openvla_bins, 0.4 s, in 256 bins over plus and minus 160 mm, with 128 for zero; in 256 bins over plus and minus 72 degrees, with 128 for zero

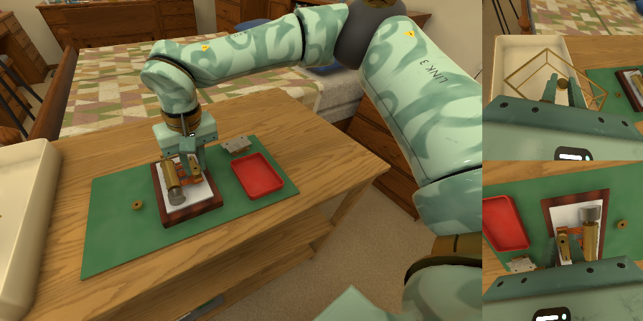R -106 14 449, 0 71 71, -86 35 -36, 24. L -523 53 276, -7 -18 98, 100 -6 6, 21. Base. Head -31 45. Camera 1227, 0 -71 -71

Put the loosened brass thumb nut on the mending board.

121 122 113 128 131 131 31 128 128 128 128 128 128 0 128 128 128 128 128
